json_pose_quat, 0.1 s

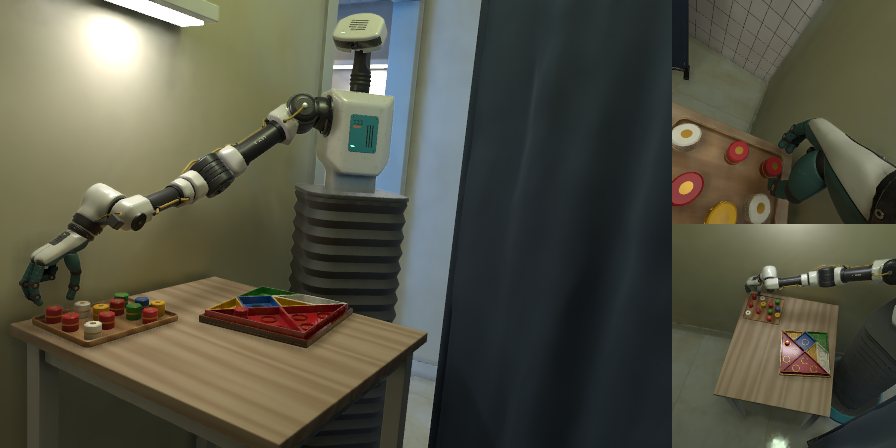R 383 -748 862, 0 0 -100, 54 -84 0, 46, tips 15 16 124, 23 77 125, 6 77 125, -10 40 66, -22 39 59. Base. Camera 1512 -455 1206, -96 26 -14, 25 96 9
{"arm": {"position": [0.383, -0.748, 0.862], "rotation": [0.002, 0.959, 0.283, 0.000], "gripper": 0.046, "thumb": [0.015, 0.016, 0.124], "index": [0.023, 0.077, 0.125], "middle": [0.006, 0.077, 0.125], "ring": [-0.010, 0.040, 0.066], "little": [-0.022, 0.039, 0.059]}, "base": [0.000, 0.000, 0.000]}

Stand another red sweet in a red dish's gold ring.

{"arm": {"position": [0.383, -0.748, 0.860], "rotation": [0.004, 0.959, 0.282, -0.001], "thumb": [0.015, 0.016, 0.125], "index": [0.023, 0.078, 0.126], "little": [-0.021, 0.039, 0.059]}}
